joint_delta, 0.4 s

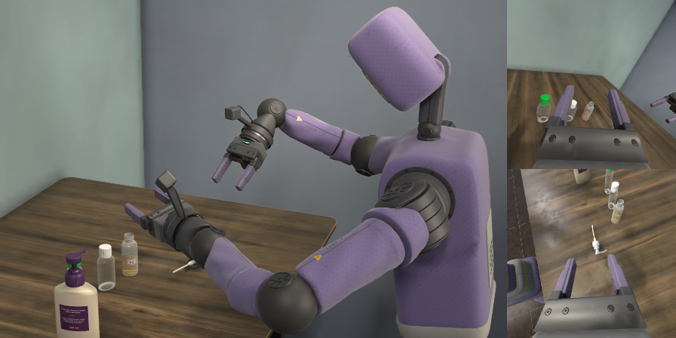R joints 63 46 -31 83 -79 80 -52, 467 -152 159, 25 76 -60, 96 -28 3, 48. L joints 68 57 -70 107 139 19 125, 520 118 209, 86 -49 11, -50 -84 21, 52. Torso joints 244. Camera -72 1326 781, 29 -89 -35, -95 -32 2

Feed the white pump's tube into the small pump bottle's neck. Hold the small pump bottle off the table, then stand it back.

R530383436323456499375500 L541357348438595649319500
